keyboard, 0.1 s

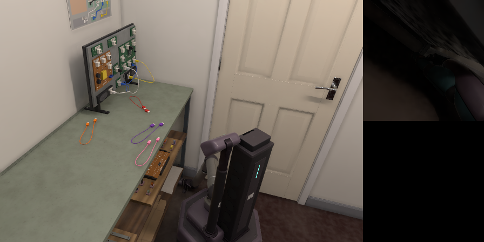R 5 1687 1667, -59 76 28, -69 -66 32, 31, tips 69 88 87, 32 129 110, 5 138 116, -21 130 111, -46 109 96. Base. Camera 1667, 4 53 85, 100 -7 0

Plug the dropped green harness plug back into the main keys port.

> a5 w3 i1 x1
